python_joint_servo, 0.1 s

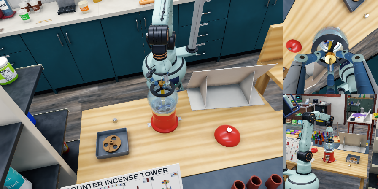R joints 19 0 97 4 73 145, 393 -125 307, -1 0 -100, -97 -26 1, 33, tips 0 -26 146, 21 12 146, -21 12 146. Torso joints 143. Base. Camera 1083 -255 939, -71 3 -70, 16 98 -12
arm.servo_j([0.329, 0.005, 1.687, 0.065, 1.272, 2.535])
arm.gripper.move(0.033)
arm.move_thumb(0.000, -0.026, 0.146)
arm.move_index(0.021, 0.012, 0.146)
arm.move_middle(-0.021, 0.012, 0.146)
torso.move(0.143)
base.move(0.000, 0.000, 0.000)

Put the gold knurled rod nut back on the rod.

arm.servo_j([0.331, 0.002, 1.691, 0.068, 1.265, 2.053])
arm.gripper.move(0.042)
arm.move_thumb(0.000, -0.029, 0.146)
arm.move_index(0.024, 0.014, 0.146)
arm.move_middle(-0.026, 0.016, 0.146)
